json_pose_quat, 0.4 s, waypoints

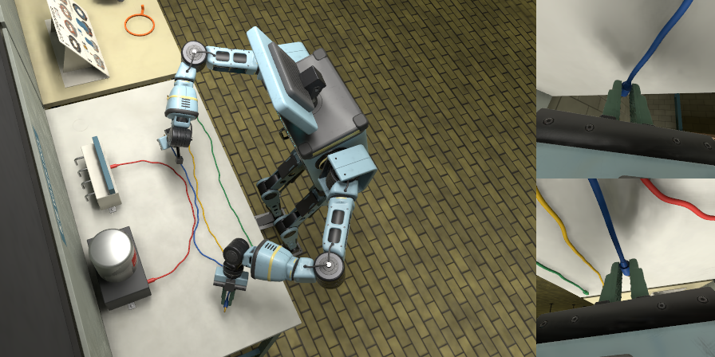R 518 -250 69, 8 -54 -84, 99 14 0, 13. L 536 440 67, 31 49 -81, -85 53 0, 13. Base. Camera 773 802 1725, -30 -40 -87, -91 40 13
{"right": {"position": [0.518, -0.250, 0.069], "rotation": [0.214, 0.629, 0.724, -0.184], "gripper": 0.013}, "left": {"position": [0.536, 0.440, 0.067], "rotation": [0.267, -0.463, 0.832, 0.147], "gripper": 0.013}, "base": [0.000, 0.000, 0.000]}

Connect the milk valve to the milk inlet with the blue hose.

{"right": {"position": [0.570, -0.258, 0.077], "rotation": [0.250, 0.453, 0.846, -0.129], "gripper": 0.000}, "left": {"position": [0.584, 0.347, 0.077], "rotation": [0.291, -0.314, 0.899, 0.097], "gripper": 0.000}}
